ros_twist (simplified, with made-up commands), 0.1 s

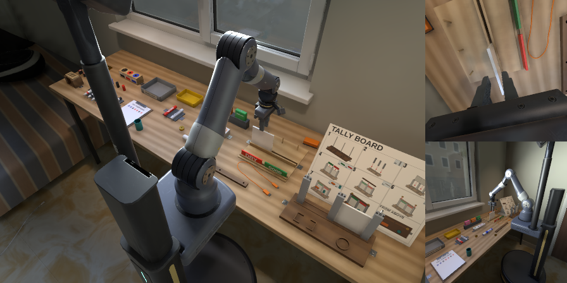R 527 9 933, 0 0 -100, -100 1 0, 24. Base. Camera -342 -417 1792, 54 45 -71, 61 -79 -4

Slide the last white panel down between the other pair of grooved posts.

twist: {linear: {x: 0.000, y: -0.002, z: -0.111}, angular: {x: 0.00, y: 0.00, z: 0.00}}
gripper: {position: 0.024}
cmd_vel: {linear: {x: 0.000, y: 0.000}, angular: {z: 0.00}}
